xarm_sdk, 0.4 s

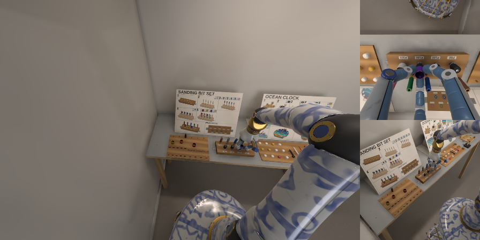R 497 -22 926, 2 0 -100, 24 97 0, 17, tips 0 -17 146, 14 7 147, -15 9 146. Base. Camera 15 180 1541, 64 25 -72, 36 -93 0
arm.set_servo_cartesian([497.5, -22.2, 925.9, -180.0, 1.1, 165.9])
arm.set_gripper_position(104)
arm.move_thumb(0.0, -16.7, 146.4)
arm.move_index(13.8, 7.4, 146.6)
arm.move_middle(-15.1, 9.1, 146.4)
base.move(0.0, 0.0, 0.0)

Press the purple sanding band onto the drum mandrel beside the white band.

arm.set_servo_cartesian([498.4, -23.0, 915.3, -180.0, 1.1, 165.9])
arm.set_gripper_position(13)
arm.move_thumb(0.0, -11.0, 143.7)
arm.move_index(7.4, 3.7, 143.5)
arm.move_middle(-8.0, 5.1, 142.6)
base.move(0.1, 0.0, 0.0)
